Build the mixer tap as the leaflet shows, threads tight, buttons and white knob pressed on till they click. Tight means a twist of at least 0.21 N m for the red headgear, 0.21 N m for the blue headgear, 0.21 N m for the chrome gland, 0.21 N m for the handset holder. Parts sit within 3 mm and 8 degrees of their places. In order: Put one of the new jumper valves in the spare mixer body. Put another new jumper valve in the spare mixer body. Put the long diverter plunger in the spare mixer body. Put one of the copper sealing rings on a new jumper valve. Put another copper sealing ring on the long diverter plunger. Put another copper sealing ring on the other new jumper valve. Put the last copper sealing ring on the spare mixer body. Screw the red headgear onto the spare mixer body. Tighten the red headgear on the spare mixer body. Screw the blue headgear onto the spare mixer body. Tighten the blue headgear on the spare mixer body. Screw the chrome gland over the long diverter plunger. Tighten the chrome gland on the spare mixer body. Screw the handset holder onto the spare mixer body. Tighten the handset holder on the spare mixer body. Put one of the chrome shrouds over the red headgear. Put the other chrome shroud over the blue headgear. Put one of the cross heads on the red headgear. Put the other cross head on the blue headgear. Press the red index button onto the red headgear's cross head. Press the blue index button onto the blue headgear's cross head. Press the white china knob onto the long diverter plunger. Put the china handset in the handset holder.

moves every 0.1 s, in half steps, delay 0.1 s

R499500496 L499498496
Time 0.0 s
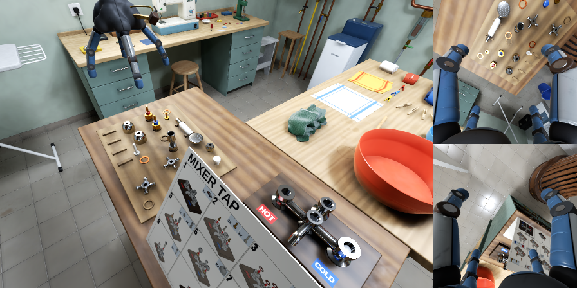C546 R531562182500600500455500589196t500390679i609500679m500609679r391500679e463496259 L432574403500600500545500411196t500610679i610500679m500390679r390500679e329512384

B503497499
B510488498
B519476496
L510496493 B528467494
B534460493
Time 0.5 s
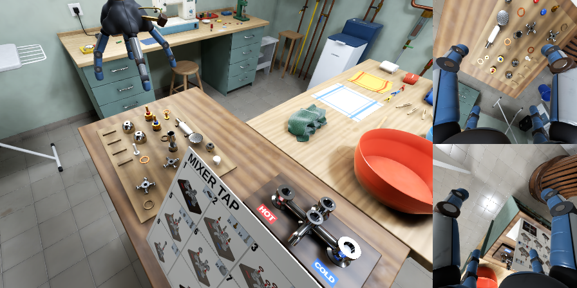C546 R539561177501600499456501590196t500390679i609500679m500609679r391500679e470497255 L441574399501600499544499410196t500610679i610500679m500390679r390500679e337512381

B536457492
B534458492
B531463493
R487492502 B525470495
B516480496
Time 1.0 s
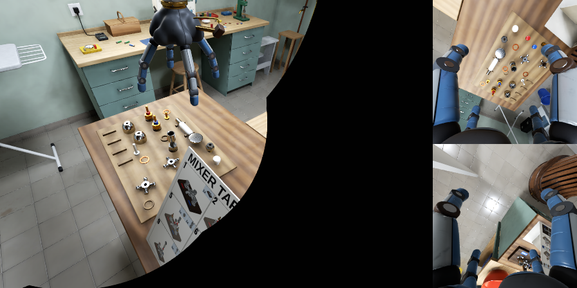C546 R566562159500600500458500591196t500390679i609500679m500609679r391500679e498496241 L474574384500600500542500409196t500610679i610500679m500390679r390500679e368512370

B507492498
hold
hold
hold
hold
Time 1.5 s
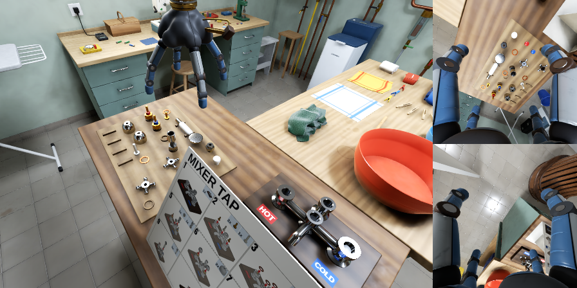C546 R568561157500600500459500591196t500390679i609500679m500609679r391500679e504496237 L478574383500600500541500409196t500610679i610500679m500390679r390500679e375512367

hold
R503502494
hold
hold
hold
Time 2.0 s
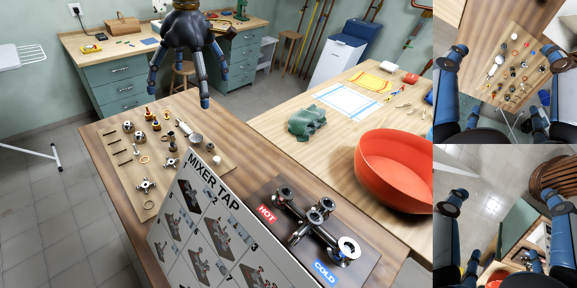C546 R569562157500600500459500591196t500390679i609500679m500609679r391500679e504496237 L479574382500600500541500409196t500610679i610500679m500390679r390500679e376512367

E501499
E515493
E539481
E561471
E564469
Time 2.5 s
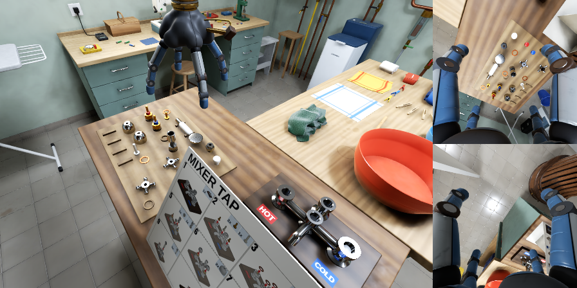C546 R569562157500600500459500591196t500390679i609500679m500609679r391500679e504496237 L479574382500600500541500409196t500610679i610500679m500390679r390500679e375512367

E546477
hold
hold
hold
hold
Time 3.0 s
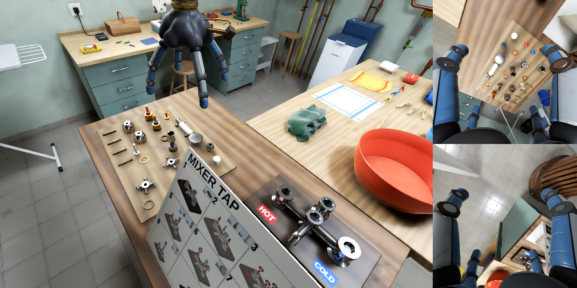C546 R569562157500600500459500591196t500390679i609500679m500609679r391500679e504496237 L479574382500600500541500409196t500610679i610500679m500390679r390500679e375512367

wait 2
L498482497t500498500i498500500m500502500r502500500
L497470499t500492500i492500500m500508500r508500500
L485476514500498500500t500488500i488500500m500512500r512500500
L470492532500494500500t500489500i489500500m500511500r511500500
L457520549500488500500t500492500i489500500m500511500r511500500
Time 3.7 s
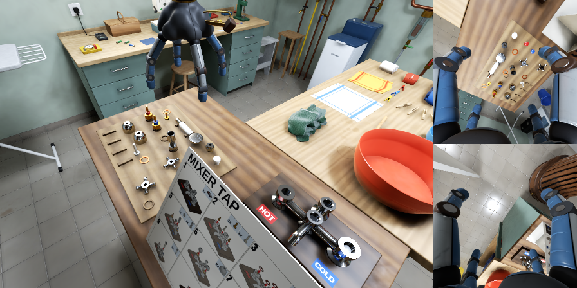C546 R569562157500600500459500591196t500390679i609500679m500609679r391500679e504496237 L478570384500600500542500409183t500602679i601500679m500399679r399500679e375510367

L450546560500482500500t500495500i489500500m500511500r511500500
L448558561500478500500t500495500i489500500m500511500r511500500
L450562560502478499500t500494500i489500500m500511500r511500500
L452562556503478501500t500493500i489500500m500511500r511500500
L452562556503478501500t500492500i489500500m500511500r511500500
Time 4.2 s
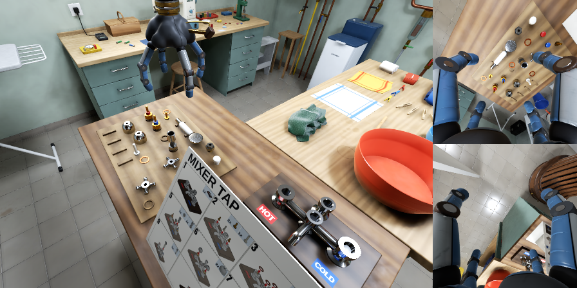C546 R569562157500600500459500591196t500390679i609500679m500609679r391500679e504496237 L465582400500600499557499418155t500590679i584500679m500416679r416500679e366517366

L452562556502478499500t500491500i488500500m500512500r512500500
L451564555502478499500t500491500i488500500m500512500r512500500
L456560552503478501500t500491500i488500500m500512500r512500500
L463556543503478501500t500491500i488500500m500512500r512500500
L471548533503480501500t500491500i488500500m500512500r512500500
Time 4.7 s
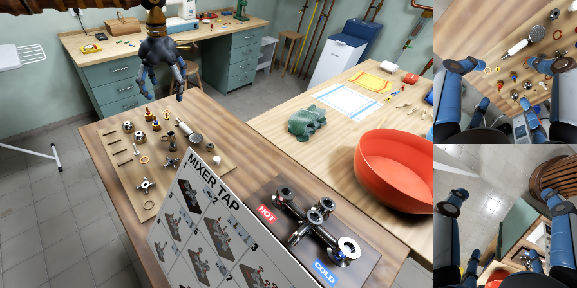C546 R569562157500600500459500591196t500390679i609500679m500609679r391500679e504496237 L452601417500600499573499432123t500576679i567500679m500433679r433500679e361526365

L478540522502482499500t500489500i488500500m500512500r512500500
L490530511t500488500i487500500m500513500r513500500
L496522500t500488500i487500500m500513500r513500500
L498510497t500487500i487500500m500513500r513500500
Lt500487500i487500500m500513500r513500500
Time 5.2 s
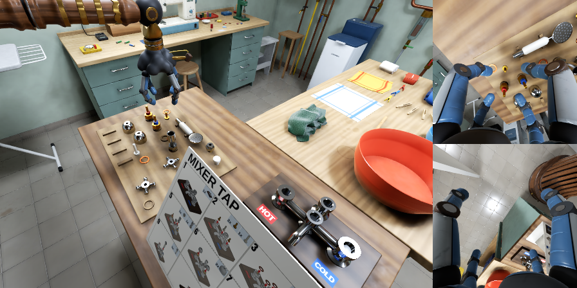C546 R569562157500600500459500591196t500390679i609500679m500609679r391500679e504496237 L447612423500600500581500441087t500559679i548500679m500452679r452500679e360532364

L501496497500498500500t500487500i487500500m500513500r513500500
Lt500487500i487500500m500513500r513500500
Lt500487499i487500499m500513499r513500499
L498498497t500487499i491500499m500509499r509500499
Lt500488499i494500499m500506499r506500499
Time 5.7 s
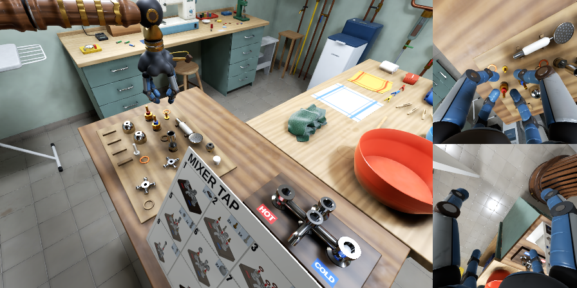C546 R569562157500600500459500591196t500390679i609500679m500609679r391500679e504496237 L447612423500600500582500442046t500537679i528500679m500472679r472500679e360532364

Lt500489500i495500500m500504500r504500500
Lt500499499i496500498m500504498r504500498
Lt500493496i484500493m500516493r516500493
Lt500496500i499500500m500501500r501500500
Lt500499502
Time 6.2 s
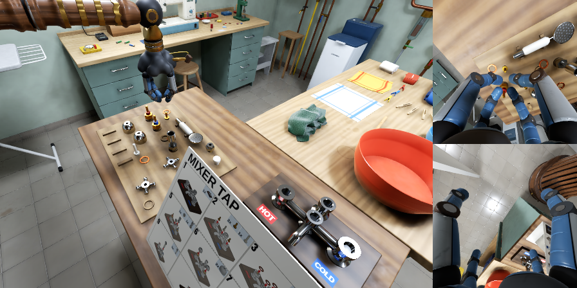C546 R569562157500600500459500591196t500390679i609500679m500609679r391500679e504496237 L447612423500600500581500442023t500525677i518500676m500482676r482500676e360532364

Lt500500503i507500504r493500504
Lt500497499i495500498m500505498r505500498
Lt500488493i483500490m500517490r517500490
Lt500499500i502500501m500498501r498500501
hold
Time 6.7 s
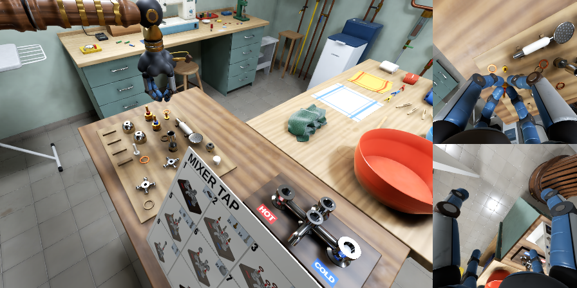C546 R569562157500600500459500591196t500390679i609500679m500609679r391500679e504496237 L447612423500600500581500442011t500517676i513500675m500487675r487500675e360532364

hold
Lt500502501
hold
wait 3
L500494496
hold
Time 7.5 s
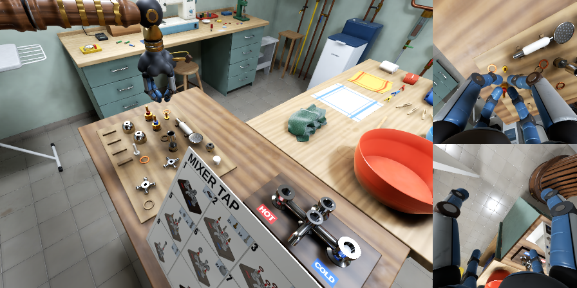C546 R569562157500600500459500591196t500390679i609500679m500609679r391500679e504496237 L447612423500600500581500442021t500521679i520500679m500480679r479500679e360532364

hold
hold
L500510496
L500524496e510524501
L500538496
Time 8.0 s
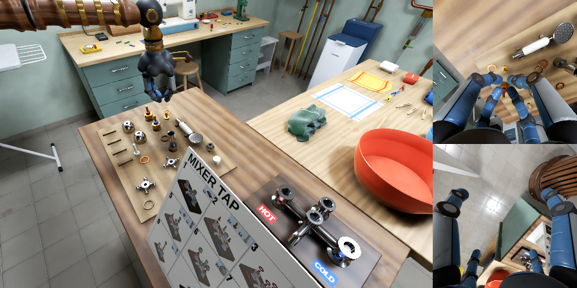C546 R569562157500600500459500591196t500390679i609500679m500609679r391500679e504496237 L447613422500600500581500442021t500521679i520500679m500480679r479500679e360532364

L501544497
L501546497
L498544497
L498540497
L498532497
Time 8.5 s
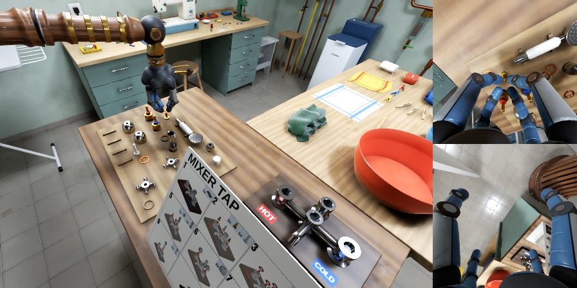C546 R569562157500600500459500591196t500390679i609500679m500609679r391500679e504496237 L447626422500600499582500442021t500521679i520500679m500480679r479500679e362540364

L499520498
L501512497
L500506496
hold
hold
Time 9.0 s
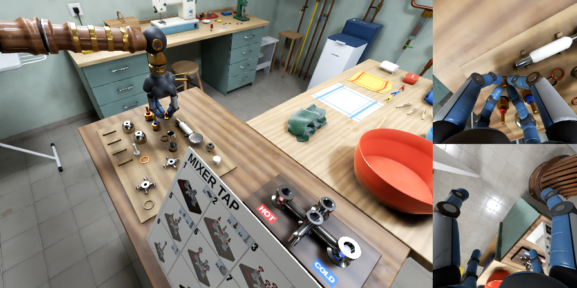C546 R569562157500600500459500591196t500390679i609500679m500609679r391500679e504496237 L447632422500600499582500442021t500521679i520500679m500480679r479500679e362543363

hold
L499496498502502499500t500495500i495500500m500504500r505500500
L499496498502504499500
Lt500495500i494500500m500505500r506500500
L500498496500498500500t500495500i494500500m500505500r506500500
Lt500495500i494500500m500505500r506500500
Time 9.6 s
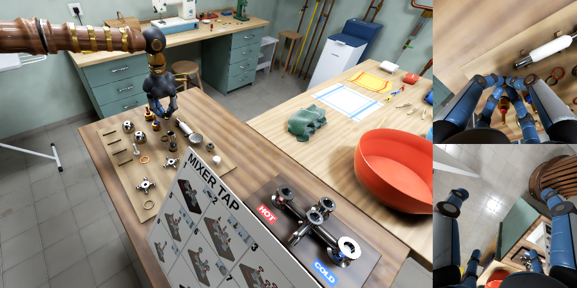C546 R569562157500600500459500591196t500390679i609500679m500609679r391500679e504496237 L447632422500600500580500441013t500516679i516500679m500483679r484500679e362543363

L499498498500502500500t500495500i494500499m500505500r506500499
Lt500495500i498500499m500505500r502500499
L498494497500498500500t500498498i494500497m500504498r505500497
L498482497t500495496i490500494m500508494r510500494
L501466495500502500500t500492494i485500491m500513491r514500492
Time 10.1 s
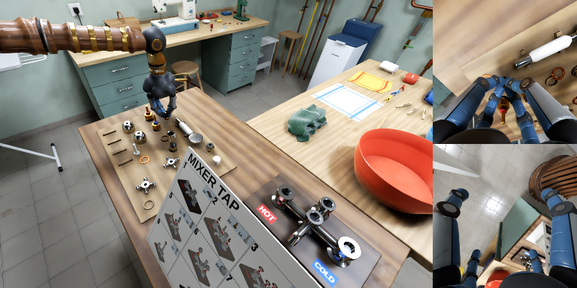C546 R569562157500600500459500591196t500390679i609500679m500609679r391500679e504496237 L447632422500600500581500441005t500511680i513500680m500487680r487500680e362543363

L515454482500510500500i486500492
L532448465500514500500
L554454445501516502500
L566464431501516502500e534490510
L572472425500518500500e538498510
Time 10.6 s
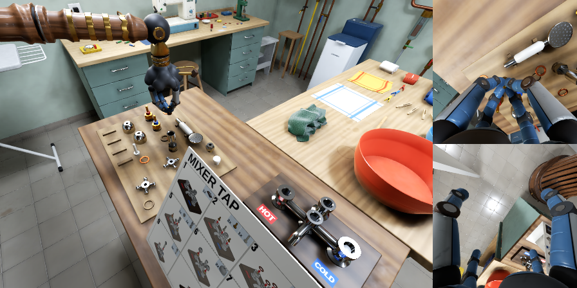C546 R569562157500600500459500591196t500390679i609500679m500609679r391500679e504496237 L454621415500600500575500434003t500511678i511500679m500488678r489500679e363536365

L574476424497518499500e546500510
L574480424497516499500
L574482424500516500500
L575482423500518500500
L574480421499518498500
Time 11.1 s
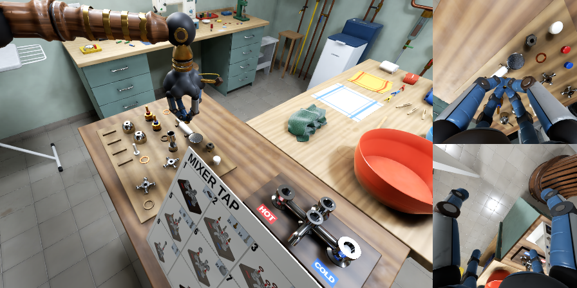C546 R569562157500600500459500591196t500390679i609500679m500609679r391500679e504496237 L475615395500600501563501422003t500511678i511500679m500488678r489500679e374535367

L574480421499516498500
L574482424500516500500
L574482424500518500500
L573482422498516501500e579502500
L574482421497516499500e581506496
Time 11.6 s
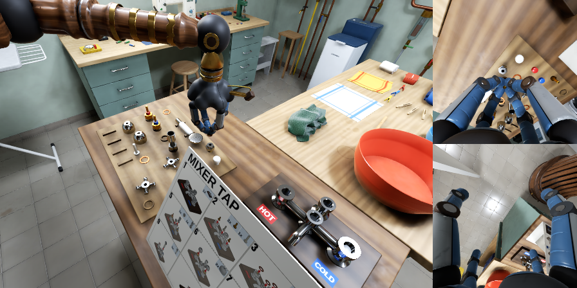C546 R569562157500600500459500591196t500390679i609500679m500609679r391500679e504496237 L496610374500600501549501413003t500511678i511500679m500488678r489500679e392532369

L575482423499518498500e582500493
L574480424502518499500e583494491
L573482422500516500500
L574482421499516498500
L574482424499516498500
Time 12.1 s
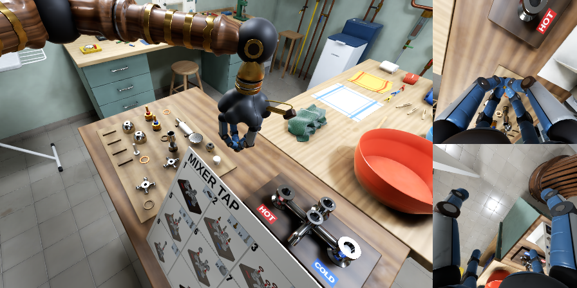C546 R569562157500600500459500591196t500390679i609500679m500609679r391500679e504496237 L518606352499600500534501406003t500511678i511500679m500488678r489500679e414530367

L574482424500518500500
L574484424500518500500
L568486427501516497500
L561490434501516497500
L551496444499518498500
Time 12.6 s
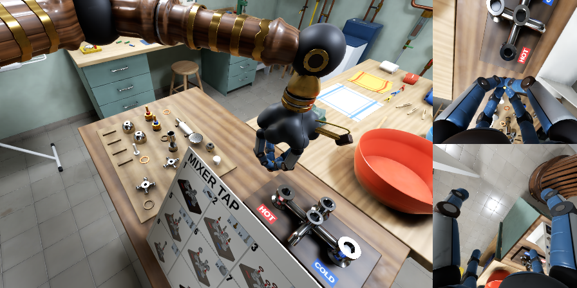C546 R569562157500600500459500591196t500390679i609500679m500609679r391500679e504496237 L538602332500600500519500402003t500511678i511500679m500488678r489500679e438528360

L539502456499516498500e549516473
L521512476
L507520491502502499500
L498514497
hold
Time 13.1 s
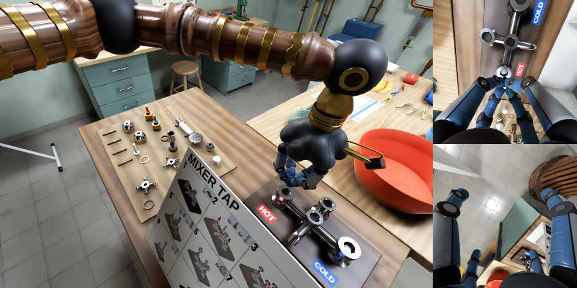C546 R569562157500600500459500591196t500390679i609500679m500609679r391500679e504496237 L548605323500600500508500400003t500511678i511500679m500488678r489500679e448530354

hold
hold
L502508499
L503520501
L503530501
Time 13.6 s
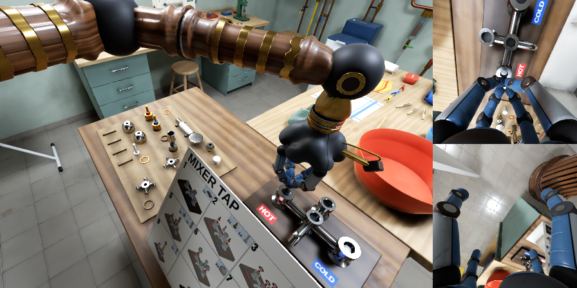C546 R569562157500600500459500591196t500390679i609500679m500609679r391500679e504496237 L548606323500600500508500400003t500511678i511500679m500488678r489500679e448531354

L500534500
L498530497
L498524497499500498500
L498518497
L499510498
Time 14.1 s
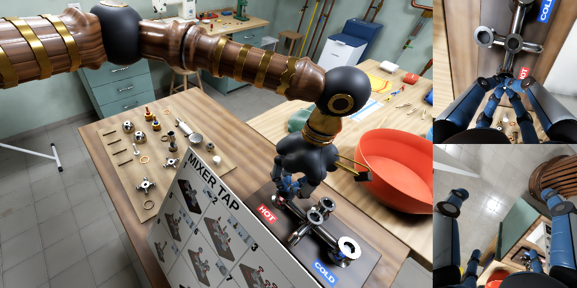C546 R569562157500600500459500591196t500390679i609500679m500609679r391500679e504496237 L548615323500600500508500400003t500511678i511500679m500488678r489500679e448535354

L501504497
hold
L498498497
hold
hold
hold
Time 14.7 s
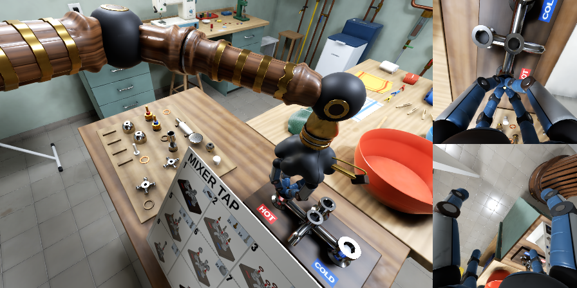C546 R569562157500600500459500591196t500390679i609500679m500609679r391500679e504496237 L548617323500600500508500400003t500511678i511500679m500488678r489500679e448536354

L499496498t500496498i493500497m500506497r506500497
L499494498t500501500i499500500m500501500r501500500
L498494497i501500500m500499500r499500500
L498492497t500501499i501500499m500499499r498500499
L498480497t500502499i502500499m500498499r498500499
L495468499t500503500i503500500m500497500r497500500
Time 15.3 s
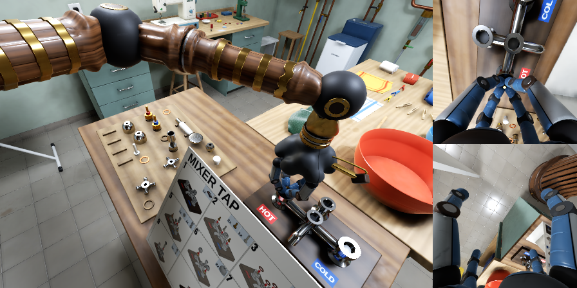C546 R569562157500600500459500591196t500390679i609500679m500609679r391500679e504496237 L548616323500600500508500400007t500513679i513500680m500486679r487500679e448536354

L477460509501498502500t500507500i508500499m500493500r493500500
L454460520501494502500t500506501i507500500m500495500
L431472532500488500500i505500500m500496500
L412486543500482500500
L405496547498478501500t500501500
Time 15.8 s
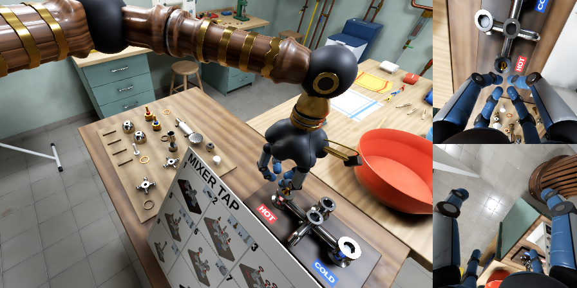C546 R569562157500600500459500591196t500390679i609500679m500609679r391500679e504496237 L539607328500600501513501401020t500520679i520500679m500480678r480500679e438531359

L404500545498478501500e412514529
L405504544498478501500
L405506544499478503500
L404506545499478503500
L404508545499478503500
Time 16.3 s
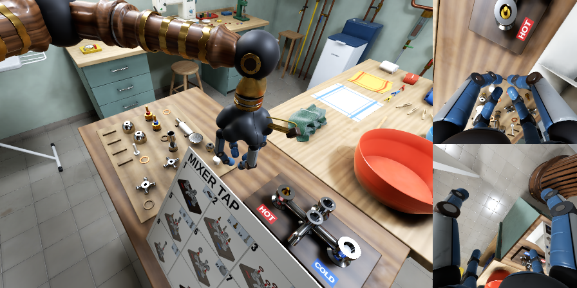C546 R569562157500600500459500591196t500390679i609500679m500609679r391500679e504497237 L512608342501600500534500406022t500521679i521500679m500479678r479500679e410532368

L404508545500478500500
L403508541500478500500
L401510533499478503500
L402512519499478503500e408512489
L417518482501478502500e427522487
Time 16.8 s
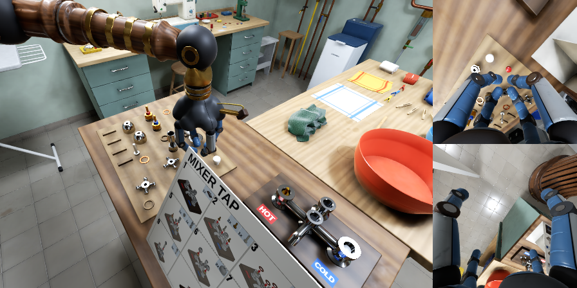C546 R569562157500600500459500591196t500390679i609500679m500609679r391500679e504497237 L485611354501600500553499415022t500521679i521500679m500479678r479500679e381533368

L440524445501478502500
L472524421501478502500
L497522416499478503500
L507524429499480503500
L504526449500482500500
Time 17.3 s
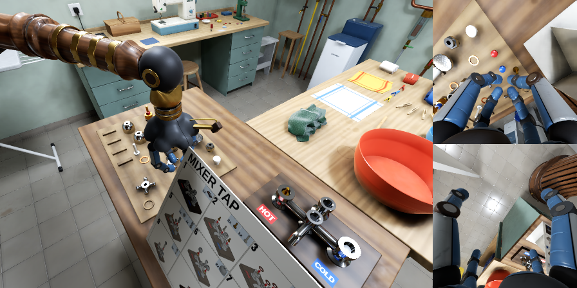C546 R569562157500600500459500591196t500390679i609500679m500609679r391500679e504496237 L472617340500600500570500429022t500521679i521500679m500479678r479500679e371539366

L501526469
L498520489
L498512497498500501500
hold
hold
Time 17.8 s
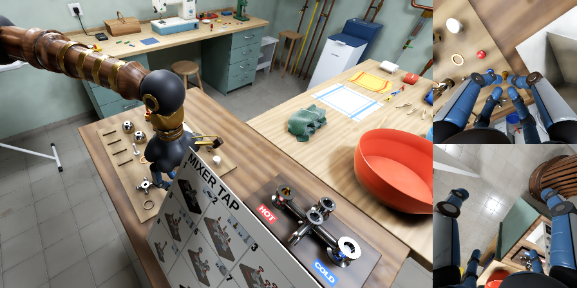C546 R569562157500600500459500591196t500390679i609500679m500609679r391500679e504496237 L472623333500600500576500435022t500521679i521500679m500479678r479500679e374543366

hold
L498510497
L498522497e500526496
L501528497e502526496
L499528498
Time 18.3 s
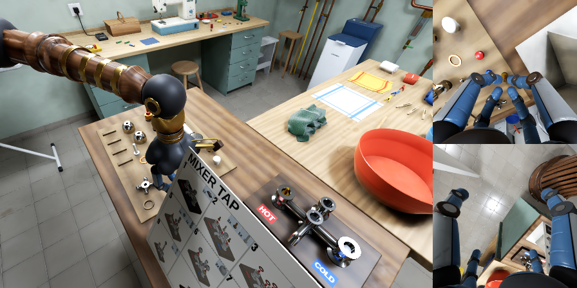C546 R569562157500600500459500591196t500390679i609500679m500609679r391500679e504496237 L472626333500600500576500435022t500521679i521500679m500479678r479500679e374546365

L498522497
L500514496
hold
L499500498
hold
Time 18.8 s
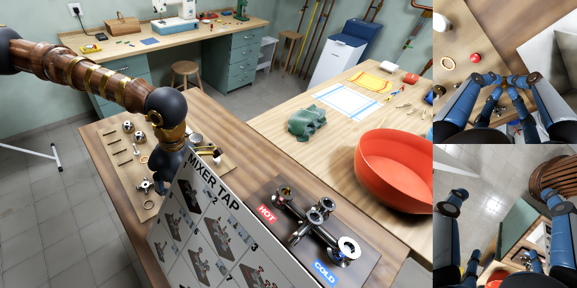C546 R569562157500600500459500591196t500390679i609500679m500609679r391500679e504496237 L473632332500600500576500435022t500521679i521500679m500479678r479500679e374549365

hold
hold
L499496498502502499500t500495500i495500500m500504500r505500500
hold
Lt500495500i494500500m500504500r505500500
L498500497500498500500t500495500i494500500m500505500r506500500
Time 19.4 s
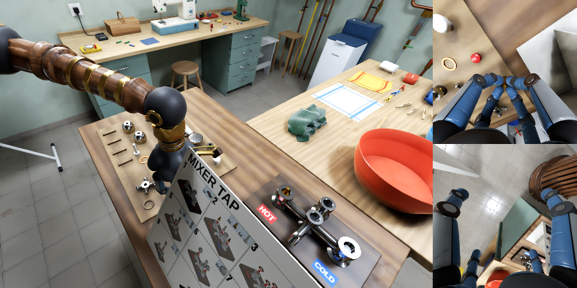C546 R569562157500600500459500591196t500390679i609500679m500609679r391500679e504496237 L473632333500600500575500434016t500517679i518500679m500482679r482500679e374548365

L500500496500500500500t500495500i494500500m500505500r505500500
L501498497t500495500i494500499m500505500r506500499
Lt500495500i493500499m500505500r506500499
L499494498500498500500t500498499i495500498m500503499r504500498
L499482498t500496497i491500495m500508495r508500495
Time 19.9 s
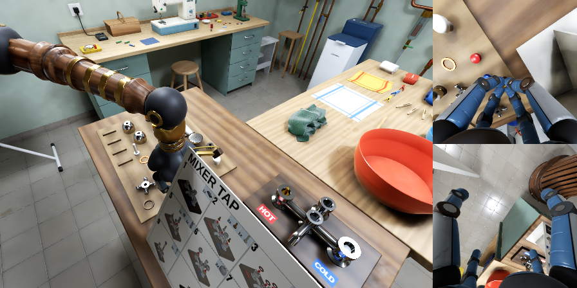C546 R569562157500600500459500591196t500390679i609500679m500609679r391500679e504496237 L473632333500600500575500434005t500511680i512500681m500486680r487500680e374549365

L497468499t500493494i487500491m500512492r513500492
L495454512t500492494i486500491m500512492r513500492
L497444530t500492495i487500492m500511493
L494446557500502500500e482472501
L496456579e477476500
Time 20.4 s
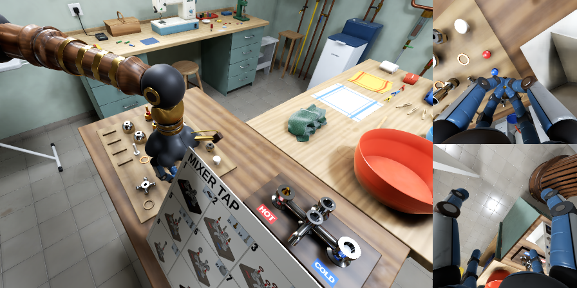C546 R569562157500600500459500591196t500390679i609500679m500609679r391500679e504496237 L472621338500600500575500434004t500511678i511500679m500488678r488500679e372542366

L515462580
L540464560500502500500
L567472516
L585480475
L592486450502502499500
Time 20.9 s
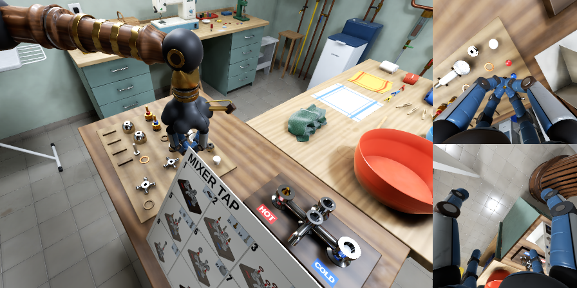C546 R569562157500600500459500591196t500390679i609500679m500609679r391500679e504496237 L483612352500600499575499433004t500511678i511500679m500488678r488500679e377536368

L586488442502502499500
L583488439502502499500
L582490438e604506492
L583492437e600510488
L583492437499502498500
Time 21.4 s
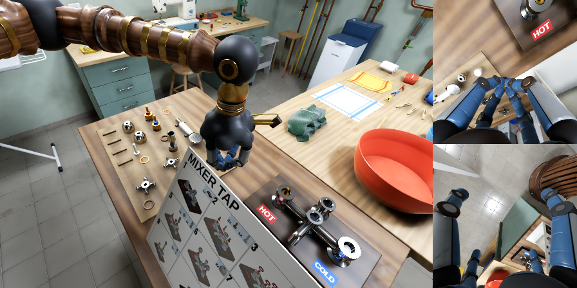C546 R569562157500600500459500591196t500390679i609500679m500609679r391500679e504496237 L507609336500600500574500432003t500511678i511500679m500488678r488500679e405535368

L583490437
L582490438502502499500
L582490438
L582490438501502497500
L582492438
